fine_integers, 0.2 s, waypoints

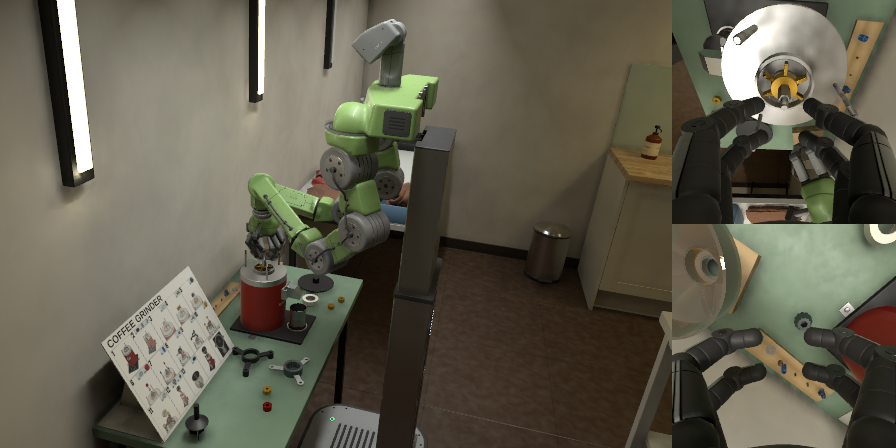R 470 -182 873, 0 -1 -100, -71 71 0, 34, tips 19 -25 131, 18 25 131, -18 25 130, -18 -25 130. L 384 -12 979, 1 -21 -98, 100 4 0, 36, tips 19 25 147, 18 -26 147, -18 -24 146, -18 24 146. Base. Camera -216 1537 1811, 21 -89 -40, -96 -26 7
46978,-18159,87308,11979,-28957,115,3427,1890,-2548,13072,1842,2479,13066,-1842,2462,13045,-1842,-2502,13047,38429,-1178,97946,20670,21432,-2172,3554,1860,2532,14672,1842,-2623,14657,-1842,-2380,14620,-1842,2356,14644,0,0,0

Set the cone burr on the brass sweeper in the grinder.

46506,-15888,81042,16889,-26537,44,3474,1889,-2542,13072,1842,2544,13059,-1842,2471,13037,-1842,-2468,13035,38719,-604,101294,20381,21696,-2147,3499,1860,2558,14676,1842,-2474,14655,-1842,-2384,14638,-1842,2424,14649,12,0,0
